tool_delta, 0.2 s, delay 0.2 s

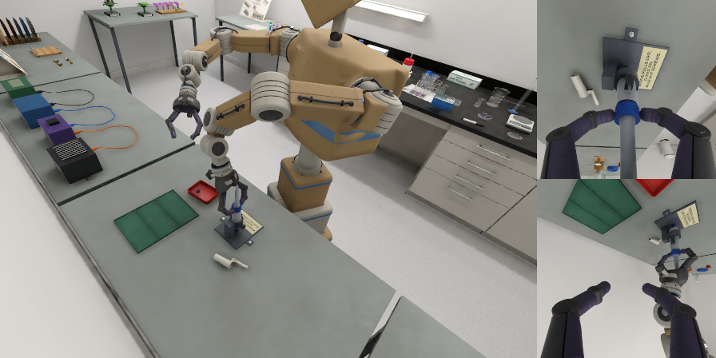R -242 529 759, 4 50 -87, 100 0 5, 46, tips 0 -32 146, 0 31 146. L -40 681 572, 32 93 -20, 53 0 85, 31, tips 0 25 130, 0 -22 130. Base. Camera 808, 6 68 73, 100 -9 0

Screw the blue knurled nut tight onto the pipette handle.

R500500500500500500501t500500499i500499500 L501503500472500431509t500503500i500494500 B500500500
